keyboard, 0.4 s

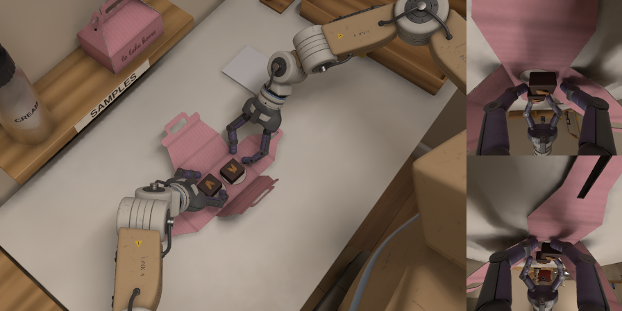R 32 987 486, -41 78 -47, 75 0 -66, 19, tips 0 -18 144, 0 17 144. L -39 980 407, 39 77 51, -80 0 60, 54, tips 0 35 146, 0 -35 146. Base. Camera 1003, 1 90 44, 100 -2 0

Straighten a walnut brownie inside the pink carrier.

R> a1 r2 z15 thumb 0 -17 5 index 0 16 6 L> s1 e1 x12 thumb 0 -9 0 index 0 9 0
